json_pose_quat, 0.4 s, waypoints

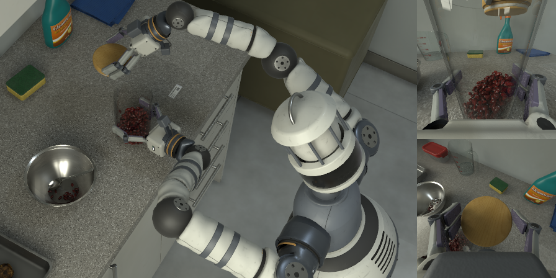R 671 -76 214, 64 38 -67, 52 -85 1, 98. L 581 -21 80, 98 -17 -12, -18 -98 0, 97. Camera -9 906 1588, 20 -53 -82, -88 -47 8
{"right": {"position": [0.671, -0.076, 0.214], "rotation": [0.107, -0.879, -0.247, -0.393], "gripper": 0.098}, "left": {"position": [0.581, -0.021, 0.080], "rotation": [0.058, 0.747, -0.066, 0.659], "gripper": 0.097}}

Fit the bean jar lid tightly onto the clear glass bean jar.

{"right": {"position": [0.610, -0.045, 0.229], "rotation": [0.119, -0.871, -0.277, -0.388], "gripper": 0.086}, "left": {"position": [0.599, -0.033, 0.061], "rotation": [0.063, 0.746, -0.068, 0.659], "gripper": 0.086}}
